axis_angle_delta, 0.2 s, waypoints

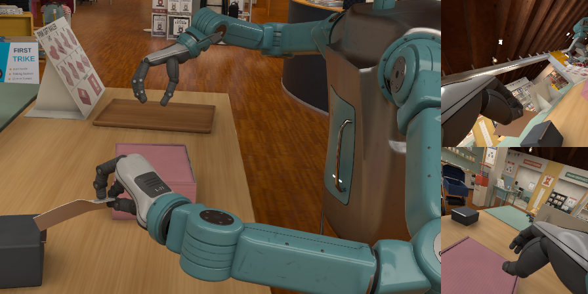R 516 -212 984, 11 39 -91, 98 13 17, 30, tips 15 25 124, 21 69 125, 4 69 125. L 547 308 967, 54 -65 -54, -41 35 -84, 0, tips 14 -38 124, 21 -47 124, 4 -52 125. Base. Camera 448 1123 1310, -6 -95 -31, -100 5 6

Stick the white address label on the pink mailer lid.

right position: 0.0 -0.1 0.0; rotation: 0.83 -0.55 -0.01 0.1; gripper: 3.0; thumb: 0.0 0.0 0.0; index: 0.0 0.0 0.0; middle: 0.0 0.0 0.0
left position: 0.0 -0.1 0.1; rotation: 0.74 -0.55 0.38 0.1; thumb: 0.3 -1.2 -0.4; index: 0.0 0.4 -0.2; middle: 0.0 0.2 -0.1
base: -0.9 -2.5 1.7
